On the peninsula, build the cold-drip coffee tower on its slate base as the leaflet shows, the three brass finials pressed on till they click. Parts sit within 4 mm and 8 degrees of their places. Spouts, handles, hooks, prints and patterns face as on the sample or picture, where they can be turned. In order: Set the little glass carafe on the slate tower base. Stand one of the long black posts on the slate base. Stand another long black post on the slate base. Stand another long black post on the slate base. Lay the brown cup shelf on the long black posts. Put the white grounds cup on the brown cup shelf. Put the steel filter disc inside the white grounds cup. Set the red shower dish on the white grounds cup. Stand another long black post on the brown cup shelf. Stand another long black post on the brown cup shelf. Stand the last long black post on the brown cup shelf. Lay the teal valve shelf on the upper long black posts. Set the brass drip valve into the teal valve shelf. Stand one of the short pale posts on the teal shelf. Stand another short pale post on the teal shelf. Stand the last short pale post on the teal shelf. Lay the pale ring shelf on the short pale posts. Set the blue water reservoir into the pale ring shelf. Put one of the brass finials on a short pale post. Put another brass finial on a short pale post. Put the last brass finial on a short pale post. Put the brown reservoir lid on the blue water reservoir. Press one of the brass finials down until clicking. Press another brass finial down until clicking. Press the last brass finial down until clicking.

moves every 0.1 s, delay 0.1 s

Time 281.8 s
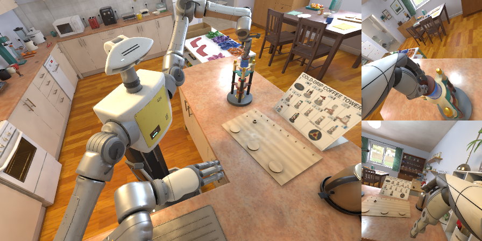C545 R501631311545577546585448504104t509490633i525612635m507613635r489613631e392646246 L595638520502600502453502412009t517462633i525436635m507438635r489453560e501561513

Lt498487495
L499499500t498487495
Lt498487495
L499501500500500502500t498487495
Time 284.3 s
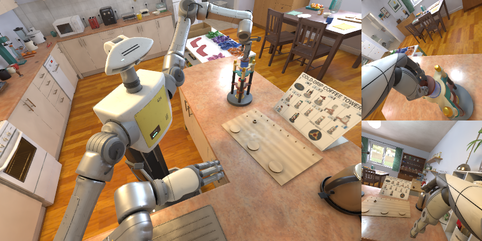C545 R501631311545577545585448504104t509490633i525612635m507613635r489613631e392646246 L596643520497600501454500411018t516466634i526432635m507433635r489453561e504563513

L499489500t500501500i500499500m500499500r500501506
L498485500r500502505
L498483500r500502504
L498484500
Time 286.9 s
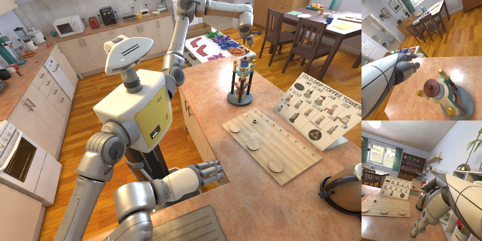C545 R501631311545577545585448504104t509490633i525612635m507613635r489613631e392646246 L595635520497600501454500411040t529399606i529349609m505337613r481351613e501561513

Lt497522497i489560529m499573521r502549519
Lt494542487i492584522m501606487r506594497
Lt494546482i497573507m502586455r507592457
Li501542498m503542448r505554442
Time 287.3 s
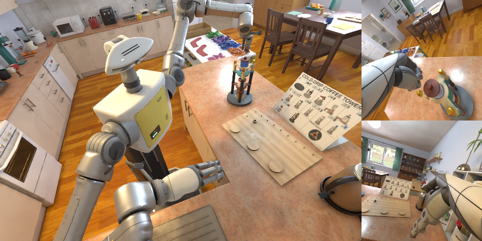C545 R501631311545577545585448504104t509490633i525612635m507613635r489613631e392646246 L595635520497600501454500411000t525430603i517415639m504431622r486426624e501561513

Li501516497
hold
Lt500502498i500505499m500501498
L497499497501500499500
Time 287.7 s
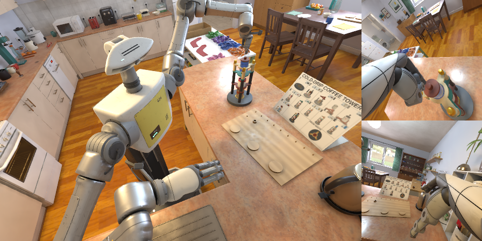C545 R501631311545577545585448504104t509490633i525612635m507613635r489613631e392646246 L595634520497600501454500411000t523451588i518443636m507452581r489457572e501561513

L495500491502500497500
L492504483504500494500
L489511475505501492500
L488518471506501491500
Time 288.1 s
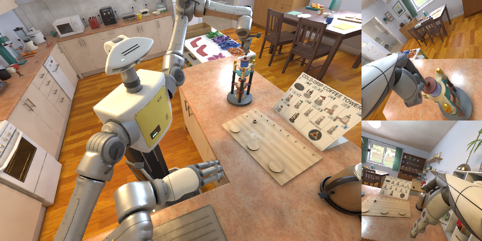C545 R501631311545577545585448504104t509490633i525612635m507613635r489613631e392646246 L594636515503600505454506412000t523452586i519448634m507453580r489457572e500559512

L488522471506501491500
L490523477505500492500
L494521484503500495500
L496518492501500498500
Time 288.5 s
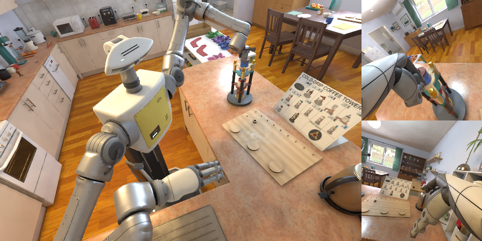C545 R501631311545577545585448504104t509490633i525612635m507613635r489613631e392646246 L590645504516598513455519413000t523452586i519448634m507453580r489457572e502558510

L497512497
L498508500
L498507501
L498509501i500499500
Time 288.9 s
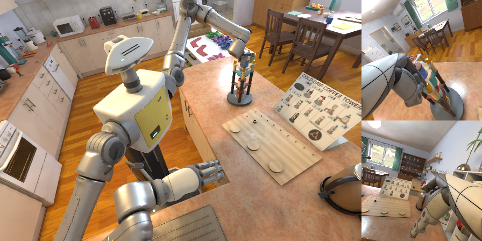C545 R501631311545577545585448504104t509490633i525612635m507613635r489613631e392646246 L590650503517598514455520413000t523452586i519449634m507453580r489457572e505561511

L499513501
L499515502i500499501
L499515502i499497501
hold
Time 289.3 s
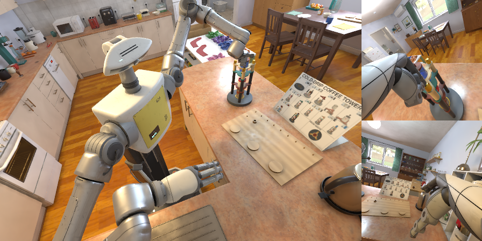C545 R500631310545577546585448504104t509490633i525612635m507613635r489613631e392646246 L590650503518597515455522413000t523452586i518446635m507453580r489457572e506562512

Li500499500
L500515504i500501500
L500510503i500502500
L499502501i500502499
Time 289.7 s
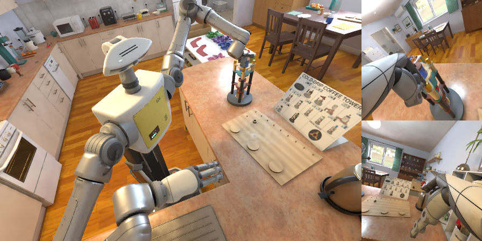C545 R500631310545577546585448504104t509490633i525612635m507613635r489613631e393646246 L590650503518597515455522413000t523452586i518446635m507453580r489457572e506562512

L498494501i501504498
L498489502i500503499e493496500
L496481507500498500500i500502500
L493476514500495500500i500500501
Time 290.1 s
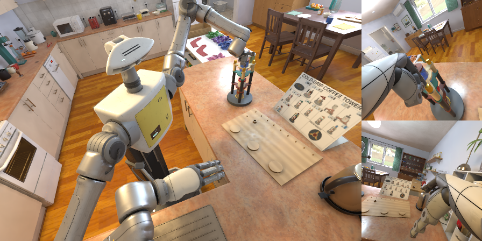C545 R501631311545577545585448504104t509490633i525612635m507613635r489613631e393646246 L590648503516598514455520413000t523452586i519449634m507453580r489457572e504560511

L492475523500492500500
L491478533500489500500i500499500
L491488539500487500500
L490501542500485500500
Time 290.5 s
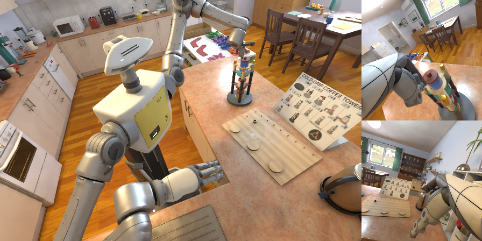C545 R501631311545577546585448504104t509490633i525612635m507613635r489613631e392646246 L586638514515598516467520408000t523452586i519449634m507453580r489457572e498555509

L490512539500486500500i500501500
L491518533501489500500i500502500
L493519525501492500500i500501500
L495518516500495500500i500499500
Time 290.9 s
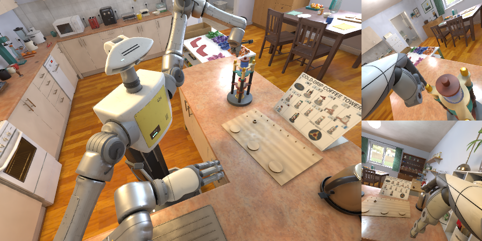C545 R501631311545577546585448504104t509490633i525612635m507613635r489613631e392646246 L583644530511598518484520403000t523452586i519449634m507453580r489457572e498556509

L496514509
L497510503
L498508500
L499507499i500498501
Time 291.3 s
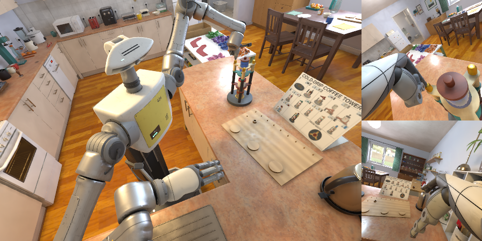C545 R501631311545577545585448504104t509490633i525612635m507613635r489613631e392646246 L582650533511598518487520403000t523452587i519450634m507453580r489457572e501558510

L499508499
L499513500i499498501
L499514500
L500514500499500501500
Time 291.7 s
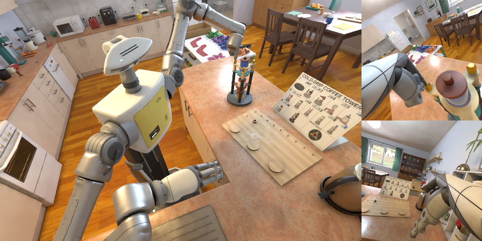C545 R500631310545577546585448504104t509490633i525612635m507613635r489613631e392646246 L582650533512597519487521403000t523452586i519448635m507453580r489457572e502559511

hold
hold
hold
L499506501i500502499
L499498500
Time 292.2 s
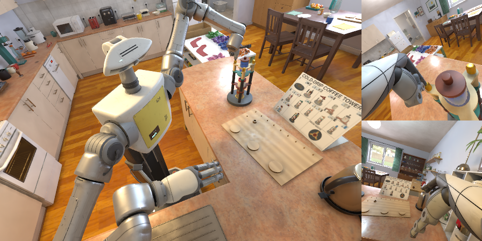C545 R500631310545577546585448504104t509490633i525612635m507613635r489613631e393646246 L582650533512597520487521403000t523452586i518447635m507453580r489457572e502559511

L500492500
L502486499i500499500
L508478497500501500500i500500501
L515474494500503500500e501504503
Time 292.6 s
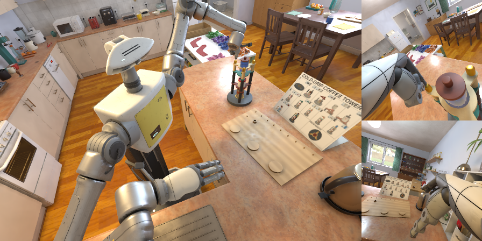C545 R501631311545577545585448504104t509490633i525612635m507613635r489613631e393646246 L583648533511598519487520403000t523452586i519448634m507453580r489457572e501557510

L526476492500505500500
L535482491500506500500
L540495490500506500500
L541508490500507499500
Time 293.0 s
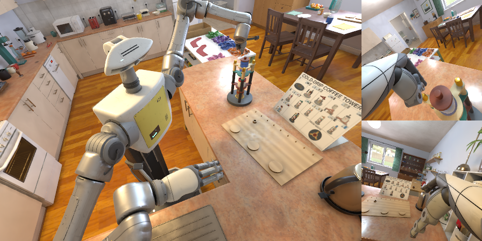C545 R501631311545577546585448504104t509490633i525612635m507613635r489613631e392646246 L593638529511598518481520404000t523452586i519449634m507453580r489457572e504561512

L535516491500506499500
L527519493501505499500
L517519495
L509517497500502499500
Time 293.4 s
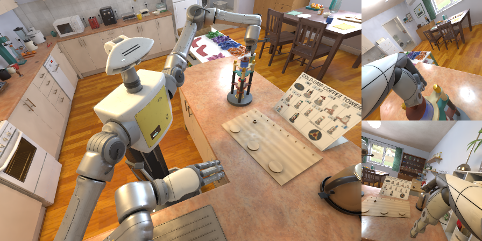C545 R501631311545577545585448504104t509490633i525612635m507613635r489613631e392646246 L609644525512598517473520406000t523452586i519449634m507453580r489457572e515574515

L503512498
L500508499
L498507499
L498507500
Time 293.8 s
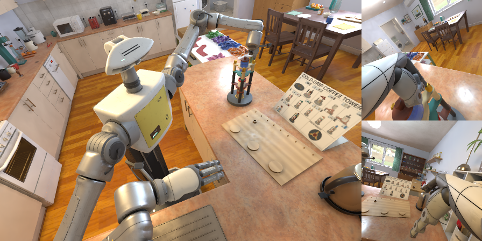C545 R501631311545577545585448504104t509490633i525612635m507613635r489613631e392646246 L612650525513598516471520406000t523452586i519449634m507453580r489457572e518579516

L497511500
L498514500
L498515501i500499500
hold
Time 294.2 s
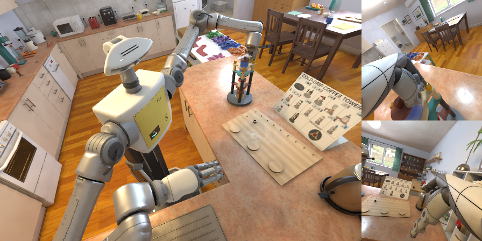C545 R500631310545577546585448504104t509490633i525612635m507613635r489613631e392646246 L612650524515597517472521406000t523452586i519448635m507453580r489457572e518579516

L499514502i499498501
Li499499500
L499512501
L499506501
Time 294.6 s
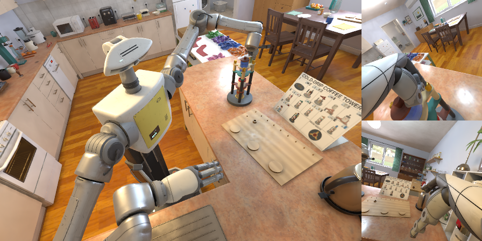C545 R500631310545577546585448504104t509490633i525612635m507613635r489613631e393646246 L612650524515597518472521406000t523452587i519448634m507453580r489457572e518579516

L498497501
L498491501
L498483500
L495475496i500499500
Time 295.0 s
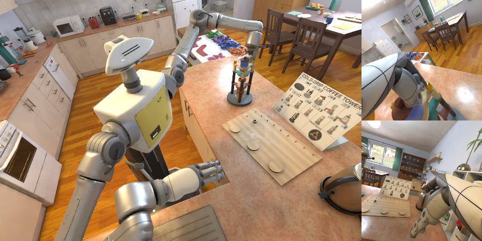C545 R501631311545577545585448504104t509490633i525612635m507613635r489613631e393646246 L612650524514598517471520406000t522452587i519450634m507453580r489457572e518578516

L491470490500501500500
L484471479499504502500i500499500
L478476469497507503500i500499500
L472481462496510504500e480478496
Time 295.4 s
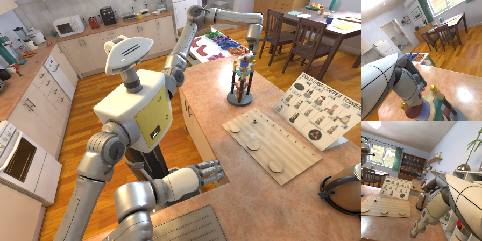C545 R501631311545577545585448504104t509490633i525612635m507613635r489613631e392646246 L609639520513598516469519407000t522453587i519451634m507453580r489457572e514572515

L469483457496511505500
L468486455496512505500i500499500
L467489454495512506500
L467491454495512506500
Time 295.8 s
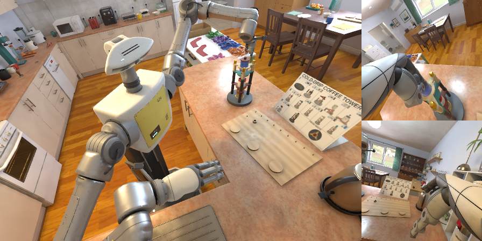C545 R501631311545577545585448504104t509490633i525612635m507613635r489613631e392646246 L597632502509599510454513412000t522453587i519451633m507453580r489457572e504562513

L468493455495512506500
L472495460495510505500
L477498466496509504500
L483500476497506503500
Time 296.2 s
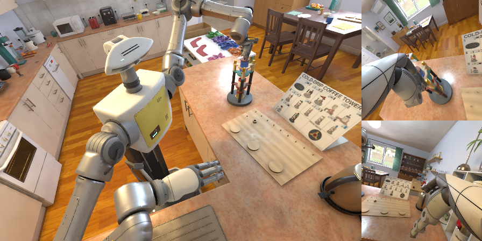C545 R501631311545577546585448504104t509490633i525612635m507613635r489613631e392646246 L584629484503600503440504420000t522453587i519451633m507453580r489457572e498557511

L488502484498503502500
L494502492
L497501498
hold
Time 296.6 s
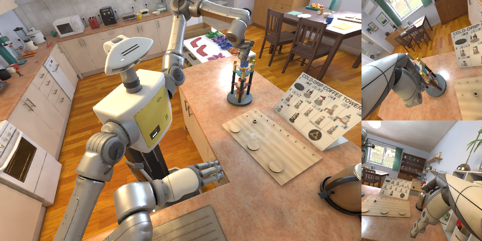C545 R501631311545577546585448504104t509490633i525612635m507613635r489613631e392646246 L579630476501600500435500424000t522453587i519451633m507453580r489457572e497557511

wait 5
L499500501
hold
hold
hold
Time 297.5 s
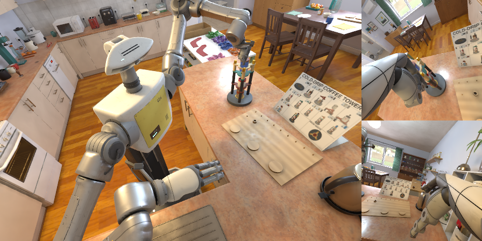C545 R501631311545577546585448504104t509490633i525612635m507613635r489613631e392646246 L579630476500600500435500424000t522453587i519451633m507453580r489457572e497557511

Lt500499502i499496501
Lt498500517i499481505m500499512r500501505
Lt493517541i500459506m499485537r499499526
Lt488547545i505446502m499461550r498470554
Lt489553529i505455497m500439540r499440553
Lt493541507i505474496m501455518r501439531
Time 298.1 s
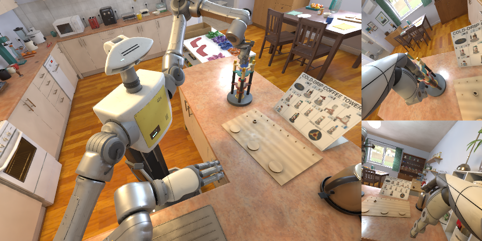C545 R501631311545577546585448504104t509490633i525612635m507613635r489613631e392646246 L579630476500600500435500424026t516468627i519413640m505440617r488455601e497557511

Lt497519497i503489497m501473502r501463508
Lt499507498m501489499r501481498
Lr500490498
hold
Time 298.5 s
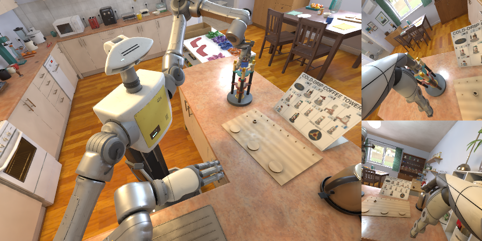C545 R501631311545577546585448504104t509490633i525612635m507613635r489613631e392646246 L579630476500600500435500424103t509510633i525390636m506391635r489393633e497557511

hold
hold
hold
hold
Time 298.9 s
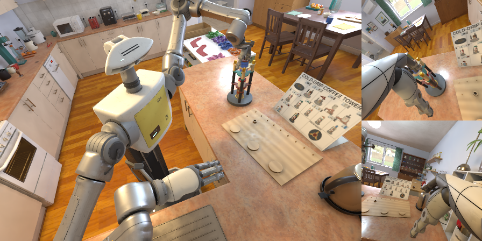C545 R501631311545577546585448504104t509490633i525612635m507613635r489613631e392646246 L579630476500600500435500424104t509510633i525390636m507388635r489387631e497557511

hold
hold
hold
hold
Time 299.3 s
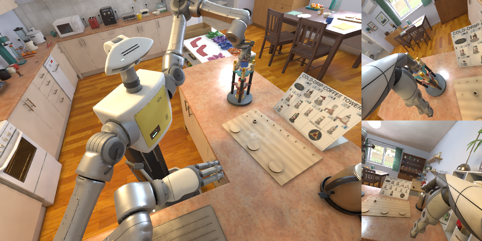C545 R501631311545577546585448504104t509490633i525612635m507613635r489613631e392646246 L579630476500600500435500424104t509510633i525390636m507388635r489387631e497557511

hold
hold
hold
hold
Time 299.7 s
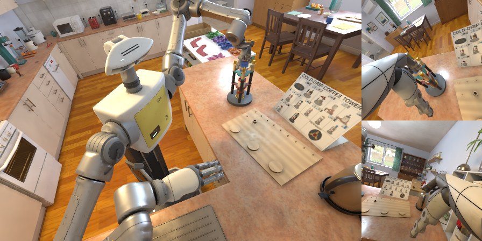C545 R501631311545577546585448504104t509490633i525612635m507613635r489613631e392646246 L579630476500600500435500424104t509510633i525390636m507388635r489387631e497557511

done
